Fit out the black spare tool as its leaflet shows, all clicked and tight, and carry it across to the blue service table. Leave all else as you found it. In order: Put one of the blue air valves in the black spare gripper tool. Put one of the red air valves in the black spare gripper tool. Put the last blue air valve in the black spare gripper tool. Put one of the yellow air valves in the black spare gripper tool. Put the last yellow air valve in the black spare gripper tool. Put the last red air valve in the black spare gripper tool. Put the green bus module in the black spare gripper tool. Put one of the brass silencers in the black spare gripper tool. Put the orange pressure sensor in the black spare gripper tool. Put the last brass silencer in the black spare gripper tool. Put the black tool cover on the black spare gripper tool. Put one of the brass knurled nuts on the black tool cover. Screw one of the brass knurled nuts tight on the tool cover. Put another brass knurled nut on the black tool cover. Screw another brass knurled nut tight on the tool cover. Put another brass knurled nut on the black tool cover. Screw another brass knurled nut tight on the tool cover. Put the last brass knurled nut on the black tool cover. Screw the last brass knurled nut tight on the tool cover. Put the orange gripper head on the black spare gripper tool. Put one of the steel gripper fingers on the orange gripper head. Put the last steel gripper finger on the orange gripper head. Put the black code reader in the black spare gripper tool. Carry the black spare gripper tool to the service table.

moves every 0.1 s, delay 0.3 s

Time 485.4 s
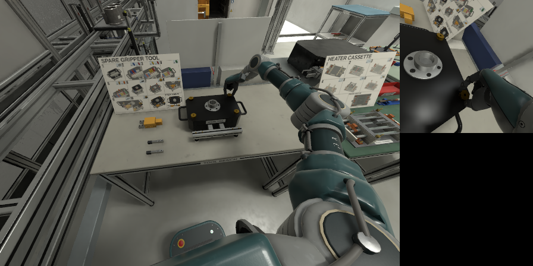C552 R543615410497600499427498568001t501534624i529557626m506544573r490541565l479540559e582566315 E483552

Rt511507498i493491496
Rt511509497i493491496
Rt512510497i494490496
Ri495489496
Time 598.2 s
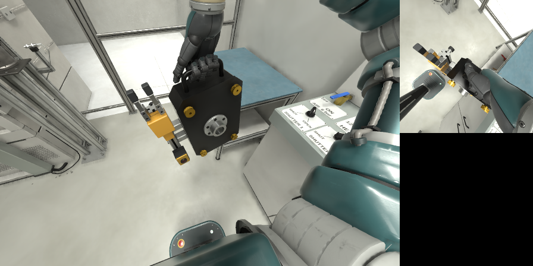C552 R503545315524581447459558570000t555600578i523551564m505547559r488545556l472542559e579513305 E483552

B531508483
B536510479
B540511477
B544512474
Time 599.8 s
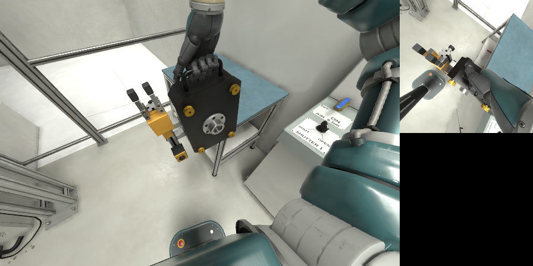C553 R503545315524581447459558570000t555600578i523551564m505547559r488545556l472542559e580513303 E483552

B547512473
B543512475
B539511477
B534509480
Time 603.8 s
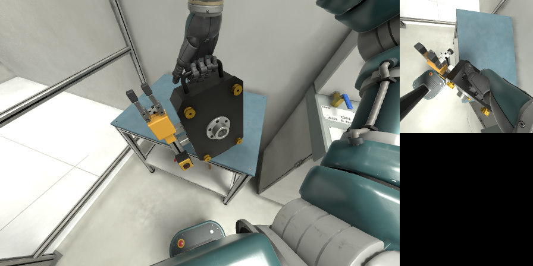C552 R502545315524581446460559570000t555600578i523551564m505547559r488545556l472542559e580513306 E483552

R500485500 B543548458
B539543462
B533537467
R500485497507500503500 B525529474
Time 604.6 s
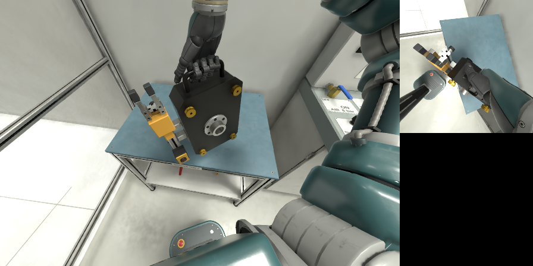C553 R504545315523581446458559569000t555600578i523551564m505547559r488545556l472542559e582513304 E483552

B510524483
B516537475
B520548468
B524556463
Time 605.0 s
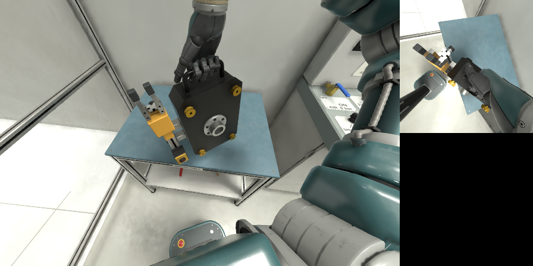C552 R503545315523581446458558570000t555600578i523551564m505547559r488545556l472542559e579514306 E483552

Rl499500499 B526560459
B528563457
R500486502507500503500 B528563456
B527561457
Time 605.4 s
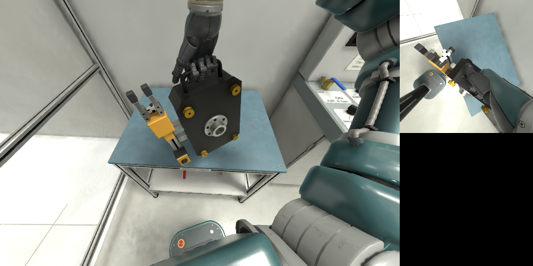C552 R502545315524580446459559570000t555600578i523551564m505547559r488545556l472542558e580513307 E483552

B525556460
B522550465
B518541471
B513531478
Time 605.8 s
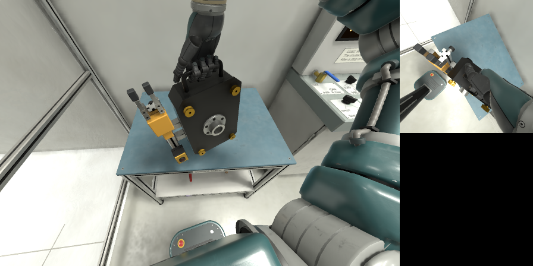C552 R503545316523581445459559570000t555600578i523551564m505547559r488545556l471542559e582514306 E483552

B508519486
R500486499
hold
hold
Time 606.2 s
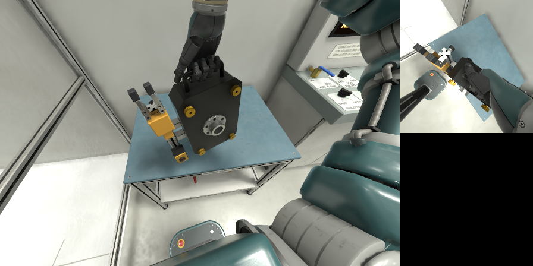C552 R504545315523581445459559569000t555600578i523551564m505547559r488545556l471542559e582514305 E483552

hold
hold
hold
hold
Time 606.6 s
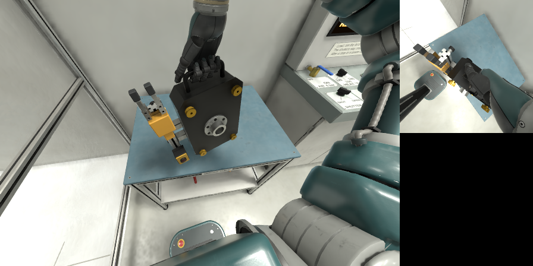C552 R504545315522581445458559570000t555600578i523551564m505547559r488545556l471542558e580514305 E483552

hold
R499486500508500501500
hold
R498488500506500502500
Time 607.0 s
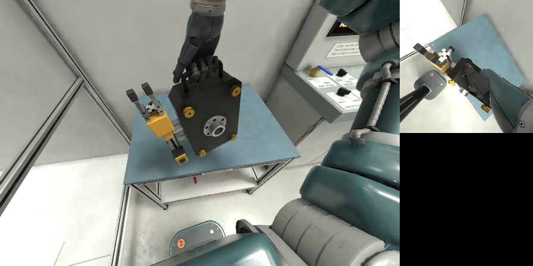C552 R503545315523581445459559570000t555600578i523551564m505547559r488545556l471542559e580513305 E483552

R500488502506499503500
R503488505507496503500
R508487508508493502500
R513488511508491502500
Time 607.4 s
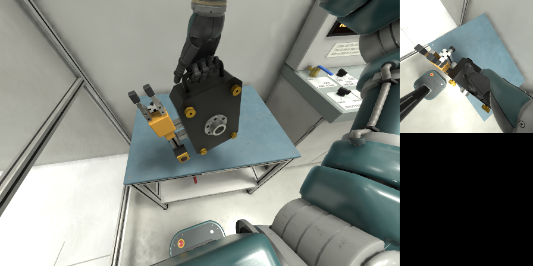C552 R503546315523580445459559569000t555600578i523552564m505547559r488545556l471541558e580514305 E483552

R518489515508489502500
R522491519509488502500
R524491521509486502500
R525490521509484502500
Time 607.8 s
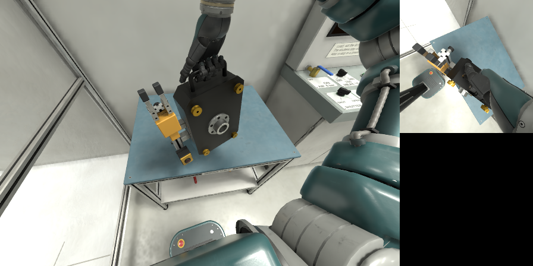C552 R508546319527581448451558565000t555600578i523551564m505547559r488545556l471542559e583516306 E483552

R525490520508483503500e512511496
R525490520508483503500e511510496
R526490520508484503500e512510495
R526489521509484504500e511509495
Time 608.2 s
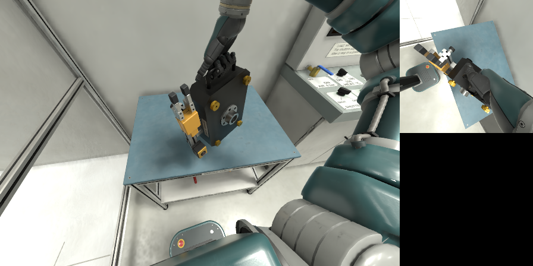C553 R520549328537582456439557556000t555600578i523551564m505547559r488545556l471542558e587522304 E483552

R526490521508484504500e511508494
R526490521508484505500e509506495
R525490520508483505500e509506495
R525489519508483505500e508505495
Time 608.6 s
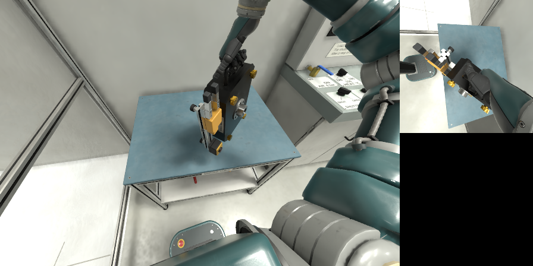C553 R532551337545583467428555542000t555600578i523551564m505547559r488545556l471542558e591527303 E483552

R525489519508483505500e506506497
R525489519507484505500e505504497
R526489519507484506500e504503497
R526489519507484506500e503502498
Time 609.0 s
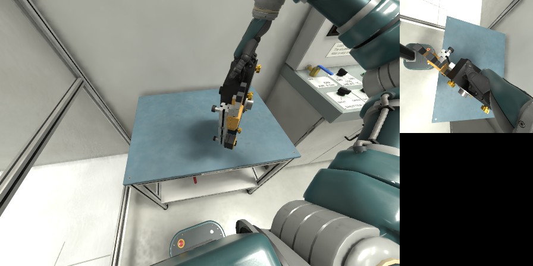C553 R545553347551584480420554525000t555600578i523551564m505547559r488545556l471542558e594530301 E483552

R526488519507483506500e502503500
R525488518506484506500
R523491516506485506500e500501502
R519493513506486506500e500501502
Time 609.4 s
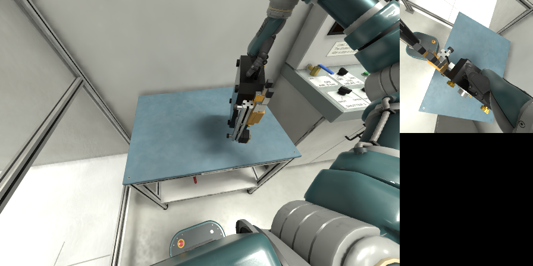C553 R557555357553584494416554508000t555600578i523551564m505547559r488545556l471542558e596532300 E483552

R513496508505488506500
R507499504504492507500
R502502501504496507500
R498502499
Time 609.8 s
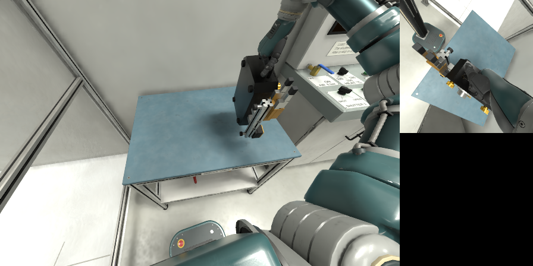C553 R568558365553584506416554492000t555600578i523551563m505547559r488545556l471542558e596533300 E483552

R495500497
R494496496
R494491496
Re496495504
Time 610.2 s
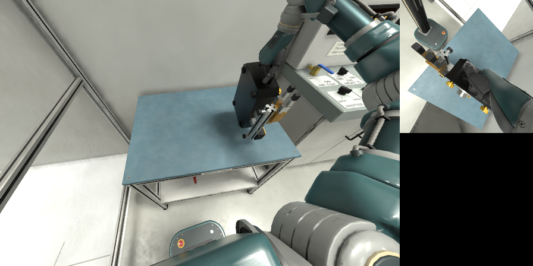C553 R571565367553584510416554488000t555600578i523551563m505547559r488545556l471542559e598537299 E483552

Re495494504
Re495494504
Re495494504
Re495494505
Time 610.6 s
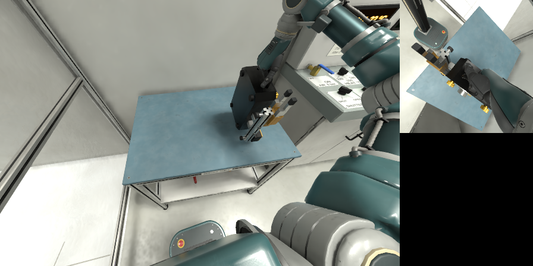C553 R571568367553584510417554488000t555600578i523551563m505547559r488545556l471542559e599538298 E483552

Re495494505
R495484496
R495486496
R495489496
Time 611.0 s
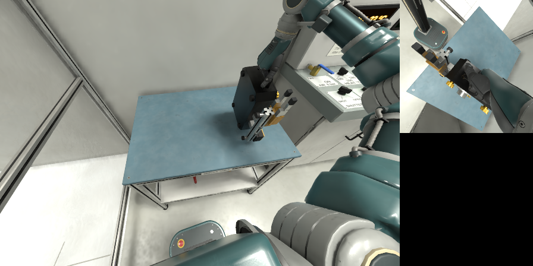C553 R571568367553584510416554488000t555600578i523551563m505547559r488545556l471542559e599538298 E483552

R495489497
R496487496506500502500
Rm500501497
hold
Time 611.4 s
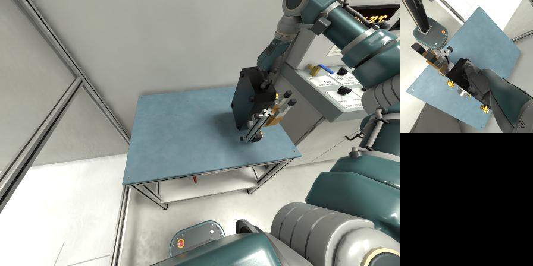C553 R571569367553584510416553488000t555600578i523551563m505547559r488545556l471542559e600539298 E483552

Rm500501497
hold
hold
R490488497m500501497
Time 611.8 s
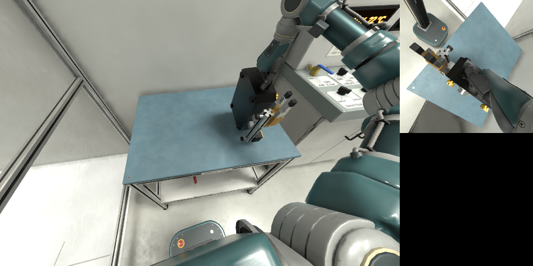C553 R572569367555582513418556490000t555600578i523550563m505547559r488545556l471542559e600539298 E483552

R484489497502500506500
R477490497501500507500
R473491497500500507500
R467492498501500507500i500500497m500501497
R463496500501500506500
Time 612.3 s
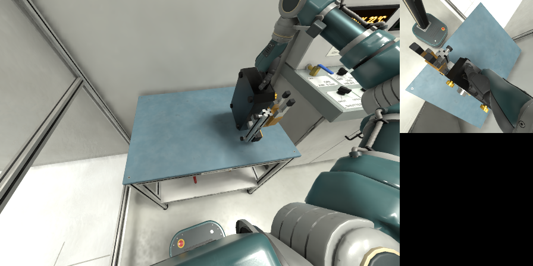C552 R569570367555583513418556490000t555600578i523550563m505547558r488545556l471542559e599539299 E483552

R460499502
R457501504m500501497
R457503506i500501497m500501497
R458505508502500504500e472498522
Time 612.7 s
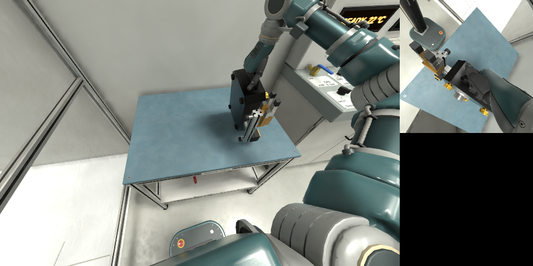C552 R558571368553584512416554489000t555600578i523550562m505547558r488545556l471542558e595539303 E483552

R459507508i500501497m500501497e471498521
R460509507m500501497r499501497e472500520
R461511505i501501497l500500498e473502519
R461512504503499504500t501500500m500501497e473504518
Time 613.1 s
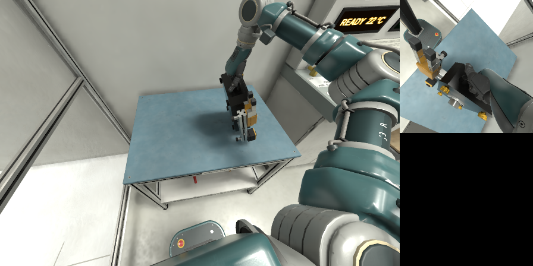C552 R542575371553584511416554489000t555600578i523549561m505546557r488545556l471542558e587538311 E483552

R461514502503499503500t503499501i500501497e473505517
R463515500t506497501m500501497e474506515
R463517496t508496502i500501497r500501497e476508513
R464518494504498504500e478510512
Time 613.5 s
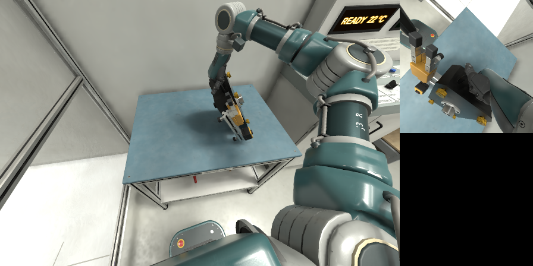C552 R527581374553584510417554489000t555600578i523548560m505546556r487545555l471541558e576538317 E483552

R465518493m500501497l500500498e478509512
R465518492503498504500e476510512
R465521492502498503500i500501497e475512511
R467523492i500501497m500502498r500501497e475513510
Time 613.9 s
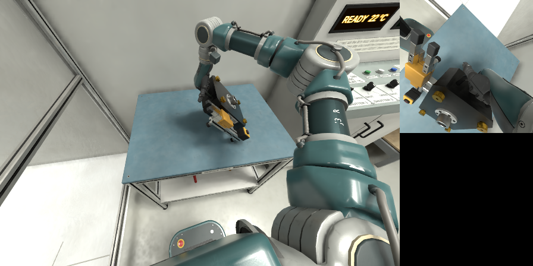C552 R513590374555583510417556490000t563597579i523548559m505545555r487544554l471541558e567539321 E483552

R469526493e474513508
R471527492503500503500e474515507
R473527492e474517507
R475527493503500503500e475517506
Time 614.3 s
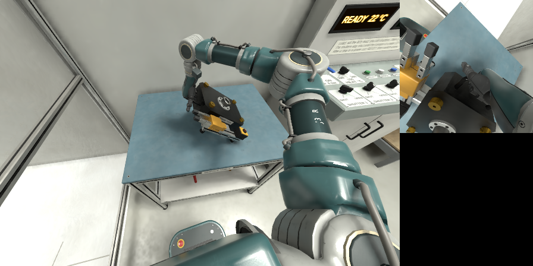C552 R499600373555583511418556489000t565596580i523547557m505545554r487544553l472541557e557543325 E483552

R476529494503500503500e475518506
R478531494e476519505
R481531494504500503500e478519504
R484529495e480519502
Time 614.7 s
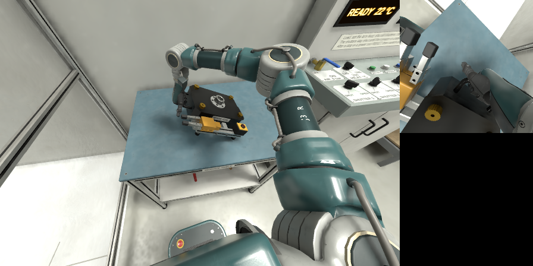C552 R488606371556582511419557488000t564596580i523546555m505545553r487544553l472542557e548541326 E483552

R488525496504501503500e483517501
R491521496e485516501
R493519497e487514501
R495516498504500504500e489513500
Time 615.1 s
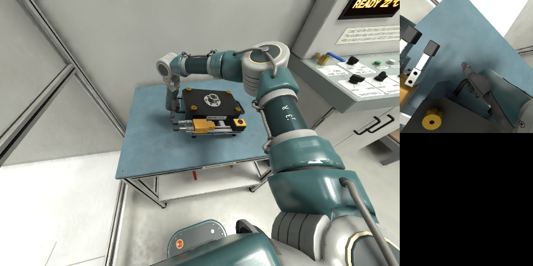C552 R480612369557581511420558488000t564596580i523546555m505545553r487544553l472542558e539541327 E483552

R496512498e491511501
R497509498e493509501
R498505498r500501497e494507502
R499503499e496505503
